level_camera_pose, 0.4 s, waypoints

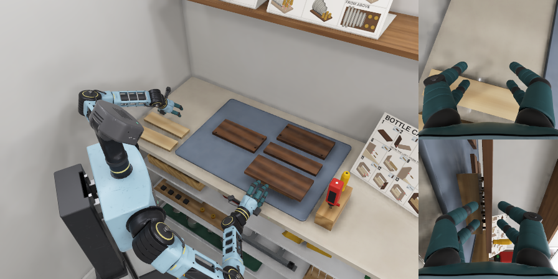R 123 1220 916, 60 0 80, 1 -100 0, 32, tips 19 -24 131, 19 24 131, -19 24 131, -19 -24 131. L -287 1212 1443, 22 82 53, 93 0 -38, 70, tips 19 43 131, 19 -43 131, -19 -43 131, -19 43 131. Base. Camera 1291, -6 71 71, 100 8 0
R531805479560500580501400500032t500500500i500500500m500500500r500500500 L428803611522582553593500462070t500500500i500500500m500500500r500500500 B500500500

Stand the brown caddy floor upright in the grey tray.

R537805488561500579500400501032i500501500m500501500
